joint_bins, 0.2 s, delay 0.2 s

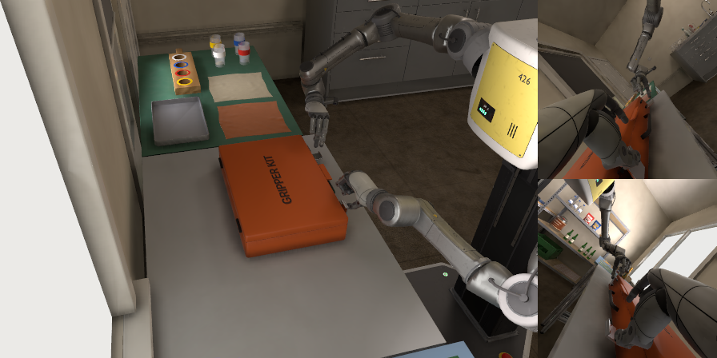R joints 11 81 -36 95 163 -57 -114, 453 -380 80, 22 55 -80, 12 80 58, 35, tips 13 15 134, 16 86 135, 7 47 80, -11 44 71. L joints 34 36 -71 117 23 -18 14, 472 -100 89, 21 -55 -81, -12 80 -58, 35, tips 13 -16 134, 17 -86 135, 7 -47 80, -11 -44 71. Torso joints 762. Base. Camera 943 821 938, -20 -76 -62, -97 25 0

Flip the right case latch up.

121 119 138 131 114 130 136 85 128 128 128 128 128 128 128 128 128 128 128 128 126 130 129 133 126 126 129 86 128 129 128 128 128 128 128 128 128 128 128 128 128 128 128 128
